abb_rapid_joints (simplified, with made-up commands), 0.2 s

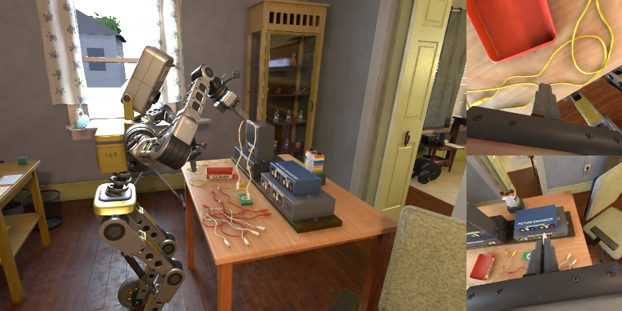R joints 132 74 -78 114 -87 95 39, 408 -326 1228, 74 3 -67, 5 -100 0, 3. L joints 99 62 -114 136 -103 67 28, 325 190 841, 11 -12 -99, -73 -68 0, 0. Torso joints 350. Base. Camera 27 -1261 1409, 33 89 -31, 94 -34 2
T_ROB_R: MoveAbsJ [131.9,73.8,-78.0,114.2,-87.5,95.2,38.6], v10, fine, tool0;
T_ROB_R: g_MoveTo 2.6;
T_ROB_L: MoveAbsJ [99.3,62.3,-114.2,135.6,-102.9,67.3,27.8], v10, fine, tool0;
T_ROB_L: g_MoveTo 0.0;
Set_torso [349.7];
Set_base [0.0,0.0,0.0];

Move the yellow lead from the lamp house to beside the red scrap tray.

T_ROB_R: g_MoveTo 3.9;
T_ROB_L: MoveAbsJ [97.1,58.6,-114.7,135.0,-105.3,67.1,31.5], v100, fine, tool0;
Set_base [-0.1,0.0,0.0];
